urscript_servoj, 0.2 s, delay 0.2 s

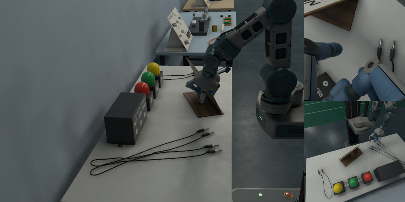R joints -61 58 -3 140 34 32 -94, 411 -7 179, 12 -46 -88, 27 87 -42, 44, tips 0 -41 157, -24 0 99, 0 22 158, -21 0 125. Torso joints 589. Base. Camera 486 1364 833, 10 -89 -44, -99 -8 -6
servoj([-1.0574, 1.0099, -0.0476, 2.4391, 0.5857, 0.5561, -1.6384])
rq_move(185)
set_thumb([0.000, -0.041, 0.157])
set_index([-0.024, 0.000, 0.099])
set_middle([0.000, 0.022, 0.158])
set_ring([-0.021, 0.000, 0.125])
set_torso([0.589])
set_base([0.000, 0.000, 0.0000])

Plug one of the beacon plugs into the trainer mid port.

servoj([-1.1590, 0.9121, 0.2480, 2.3291, 0.6360, 0.5625, -1.8802])
rq_move(186)
set_middle([0.000, 0.022, 0.157])
set_ring([-0.020, 0.000, 0.125])
